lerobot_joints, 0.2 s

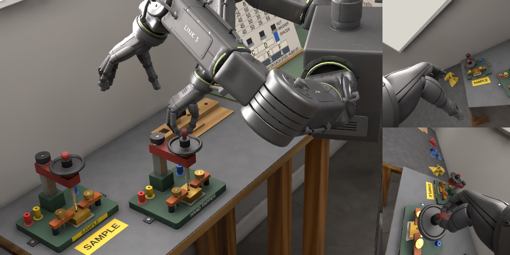R joints 109 16 -110 121 58 -64 90, 424 63 223, 2 0 -100, 89 46 2, 13, tips 13 25 104, 20 51 105, 6 51 105, -9 36 47, -18 35 43. L joints 165 68 -130 113 101 -81 40, 441 311 472, 0 0 -100, -100 0 0, 81, tips 13 10 103, 18 -89 104, 3 -90 105, -11 -90 102, -24 -88 86. Torso joints 800. Base. Camera 3 1350 1010, 26 -83 -50, -96 -26 -7
{"right_j1.pos": 109.0, "right_j2.pos": 15.8, "right_j3.pos": -109.5, "right_j4.pos": 121.4, "right_j5.pos": 57.6, "right_j6.pos": -63.8, "right_j7.pos": 90.3, "right_grip.pos": 16, "right_thumb_x.pos": 12.6, "right_thumb_y.pos": 25.5, "right_thumb_z.pos": 104.1, "right_index_x.pos": 19.8, "right_index_y.pos": 51.4, "right_index_z.pos": 105.2, "right_middle_x.pos": 5.6, "right_middle_y.pos": 50.9, "right_middle_z.pos": 105.0, "right_ring_x.pos": -8.7, "right_ring_y.pos": 35.8, "right_ring_z.pos": 47.2, "right_little_x.pos": -18.2, "right_little_y.pos": 34.8, "right_little_z.pos": 42.8, "left_j1.pos": 164.8, "left_j2.pos": 67.6, "left_j3.pos": -129.9, "left_j4.pos": 113.2, "left_j5.pos": 100.8, "left_j6.pos": -80.7, "left_j7.pos": 40.1, "left_grip.pos": 100, "left_thumb_x.pos": 12.6, "left_thumb_y.pos": 10.4, "left_thumb_z.pos": 103.3, "left_index_x.pos": 17.7, "left_index_y.pos": -89.0, "left_index_z.pos": 104.3, "left_middle_x.pos": 3.3, "left_middle_y.pos": -89.5, "left_middle_z.pos": 105.2, "left_ring_x.pos": -10.5, "left_ring_y.pos": -90.1, "left_ring_z.pos": 102.1, "left_little_x.pos": -23.7, "left_little_y.pos": -87.9, "left_little_z.pos": 85.7, "t1.pos": 799.9, "forward.pos": 0.0, "left.pos": 0.0, "turn_left.pos": 0.0}

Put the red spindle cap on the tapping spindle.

{"right_j1.pos": 109.1, "right_j2.pos": 15.6, "right_j3.pos": -110.4, "right_j4.pos": 121.4, "right_j5.pos": 56.9, "right_j6.pos": -63.3, "right_j7.pos": 91.0, "right_grip.pos": 0, "right_thumb_x.pos": 13.9, "right_thumb_y.pos": 37.3, "right_thumb_z.pos": 100.4, "right_index_x.pos": 18.6, "right_index_y.pos": 44.8, "right_index_z.pos": 103.2, "right_middle_x.pos": 5.4, "right_middle_y.pos": 45.7, "right_middle_z.pos": 102.9, "right_ring_x.pos": -9.0, "right_ring_y.pos": 35.3, "right_ring_z.pos": 47.0, "right_little_x.pos": -17.7, "right_little_y.pos": 34.3, "right_little_z.pos": 43.1, "left_j1.pos": 164.8, "left_j2.pos": 67.5, "left_j3.pos": -129.9, "left_j4.pos": 113.2, "left_j5.pos": 100.8, "left_j6.pos": -80.7, "left_j7.pos": 40.0, "left_grip.pos": 100, "left_thumb_x.pos": 12.6, "left_thumb_y.pos": 10.4, "left_thumb_z.pos": 103.3, "left_index_x.pos": 17.7, "left_index_y.pos": -89.0, "left_index_z.pos": 104.3, "left_middle_x.pos": 3.3, "left_middle_y.pos": -89.5, "left_middle_z.pos": 105.2, "left_ring_x.pos": -10.5, "left_ring_y.pos": -90.1, "left_ring_z.pos": 102.1, "left_little_x.pos": -23.7, "left_little_y.pos": -87.9, "left_little_z.pos": 85.7, "t1.pos": 799.5, "forward.pos": -0.1, "left.pos": -0.1, "turn_left.pos": 0.0}
